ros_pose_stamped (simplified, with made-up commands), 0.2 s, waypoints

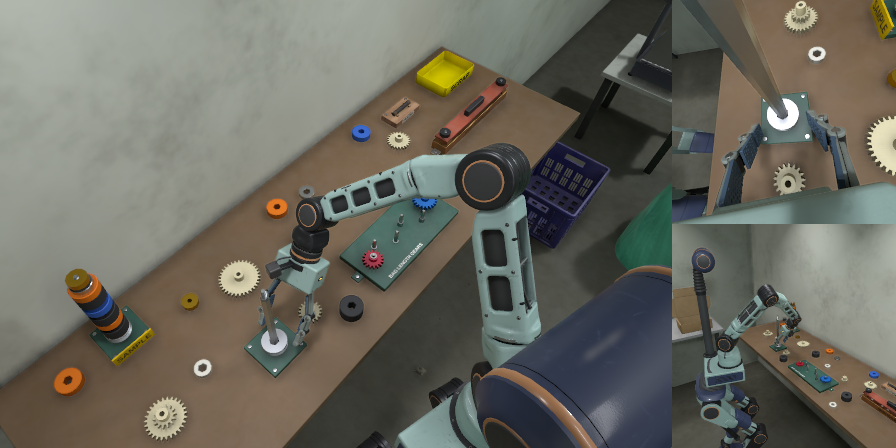R 419 231 60, -22 50 -84, 91 42 1, 78. Base. Camera -35 397 1071, 49 -33 -80, -55 -84 1
pose: {position: {x: 0.4188, y: 0.2312, z: 0.0600}, orientation: {x: -0.516, y: -0.808, z: -0.156, w: 0.237}}
gripper: {position: 0.0776}
base: {forward: 0.0000, left: 0.0000, turn_left: 0.000}

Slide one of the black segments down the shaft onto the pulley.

pose: {position: {x: 0.4139, y: 0.1507, z: 0.1100}, orientation: {x: -0.519, y: -0.805, z: -0.157, w: 0.241}}
base: {forward: 0.0000, left: 0.0001, turn_left: 0.000}
